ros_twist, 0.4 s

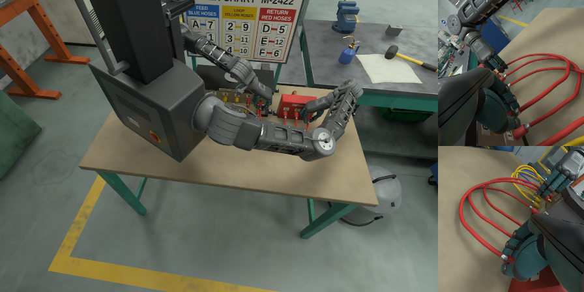R 521 -408 875, 5 6 -100, -53 85 3, 11, tips 16 31 124, 24 56 126, 6 58 125, -10 43 56. L 406 -200 936, 12 3 -99, -44 90 -3, 11, tips 14 -31 125, 24 -56 125, 6 -58 126, -10 -43 56. Base. Camera -304 -474 1652, 47 34 -82, 59 -81 0

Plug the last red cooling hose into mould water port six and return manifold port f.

right_twist: {linear: {x: 0.025, y: 0.011, z: 0.001}, angular: {x: 0.00, y: -0.02, z: 0.00}}
right_gripper: {position: 0.000}
right_thumb: {thumb_x: 0.000, thumb_y: 0.000, thumb_z: 0.000}
right_index: {index_x: 0.000, index_y: 0.000, index_z: 0.000}
right_middle: {middle_x: 0.000, middle_y: 0.000, middle_z: 0.000}
right_ring: {ring_x: 0.000, ring_y: 0.000, ring_z: 0.000}
left_twist: {linear: {x: 0.027, y: 0.014, z: 0.001}, angular: {x: 0.02, y: 0.00, z: 0.02}}
left_gripper: {position: 0.000}
left_thumb: {thumb_x: 0.000, thumb_y: 0.000, thumb_z: 0.000}
left_index: {index_x: 0.000, index_y: 0.000, index_z: 0.000}
left_middle: {middle_x: 0.000, middle_y: 0.000, middle_z: 0.000}
left_ring: {ring_x: 0.000, ring_y: 0.000, ring_z: 0.000}
cmd_vel: {linear: {x: 0.000, y: 0.000}, angular: {z: 0.000}}
